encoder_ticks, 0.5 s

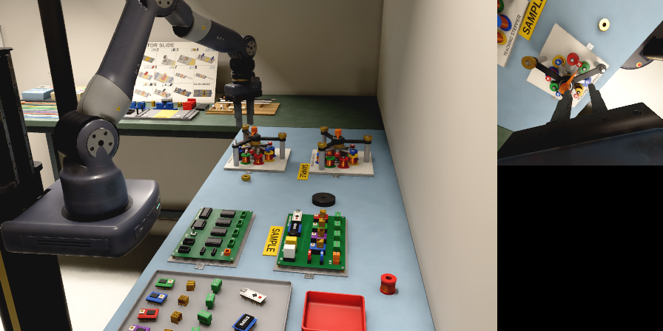R joints -55 41 71 -1 68 96, 356 424 133, 1 -1 -100, -65 -76 0, 34. Torso joints 512. Base. Camera 570 -952 540, -14 92 -37, 99 14 -3
1419,2513,2859,2042,2819,3139,34,512,0,0,2048

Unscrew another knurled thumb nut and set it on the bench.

1347,2659,2647,2044,2884,3775,34,512,0,0,2048
